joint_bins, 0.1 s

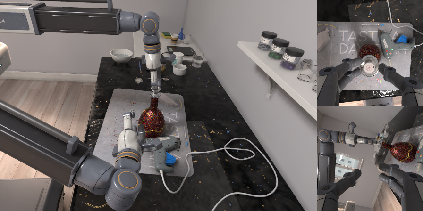R joints 24 76 230 83 -105 54, 659 -190 248, 14 99 -5, 35 -9 -93, 34, tips 0 -26 146, 12 25 146, -12 25 146. L joints -10 95 245 0 -84 90, 749 49 233, 18 -4 -98, -17 -99 1, 30, tips 0 24 145, 12 -23 146, -12 -24 146. Torso joints 655. Camera 617 -738 690, 16 81 -56, 99 -11 11

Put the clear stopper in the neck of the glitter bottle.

128 128 128 128 128 128 69 128 128 128 128 128 128 128 128 128 128 127 128 128 129 128 32 128 128 128 128 128 128 128 128 128 128
